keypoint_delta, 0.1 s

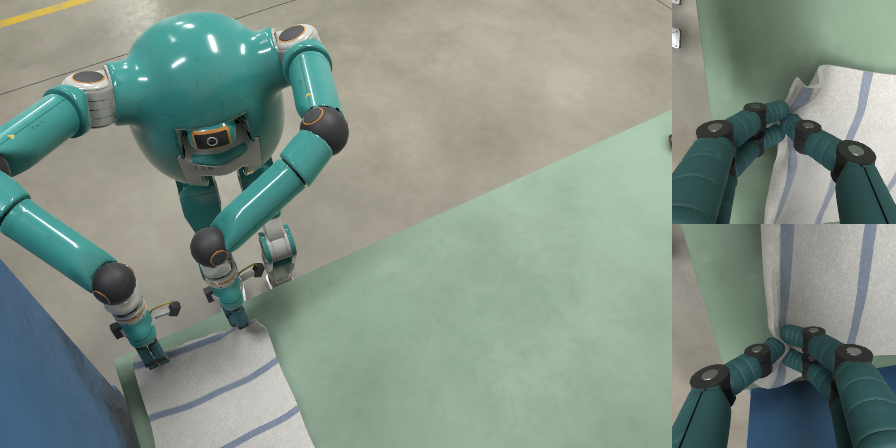R -398 1106 510, 7 99 -12, 42 -14 -89, 0, tips 0 -8 146, 12 5 147, -12 5 147. L -242 1112 588, 6 99 -11, 48 -13 -87, 0, tips 0 6 145, 12 -4 147, -12 -6 147. Base. Camera 1971, -3 80 60, 100 4 0

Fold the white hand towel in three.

R501485500499500504502499496t500530480i500478488m500475485 L501486500500499499500499500t500471481i500523486m500524486
